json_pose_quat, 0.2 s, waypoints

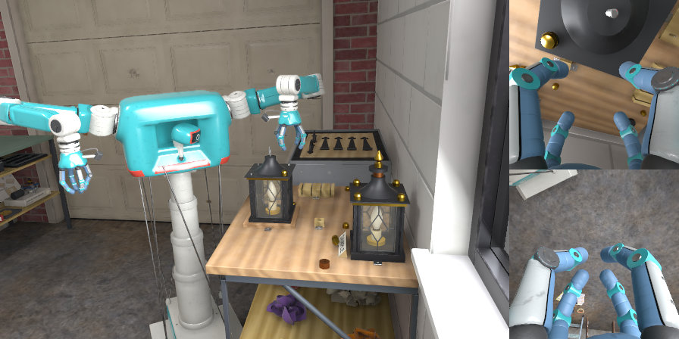R 317 -377 226, 0 0 -100, 40 -92 0, 22, tips 0 -18 123, 18 0 124, 0 18 124, -17 0 123. L 387 353 286, 0 0 -100, -84 -54 0, 69, tips 0 41 123, 42 0 123, 0 -41 123, -41 0 123. Base. Camera 1685 -244 645, -90 32 -30, 35 94 -6
{"right": {"position": [0.317, -0.377, 0.226], "rotation": [0.001, -0.979, -0.202, -0.001], "gripper": 0.022, "thumb": [0.000, -0.018, 0.123], "index": [0.018, 0.000, 0.124], "middle": [0.000, 0.018, 0.124], "ring": [-0.017, 0.000, 0.123]}, "left": {"position": [0.387, 0.353, 0.286], "rotation": [0.001, -0.877, 0.481, 0.003], "gripper": 0.069, "thumb": [0.000, 0.041, 0.123], "index": [0.042, 0.000, 0.123], "middle": [0.000, -0.041, 0.123], "ring": [-0.041, 0.000, 0.123]}, "base": [0.000, 0.000, 0.000]}

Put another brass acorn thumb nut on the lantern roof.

{"right": {"ring": [-0.018, 0.000, 0.123]}, "left": {"position": [0.381, 0.360, 0.283], "rotation": [0.000, -0.912, 0.411, 0.003], "gripper": 0.070, "thumb": [0.000, 0.043, 0.122], "ring": [-0.042, 0.000, 0.123]}}
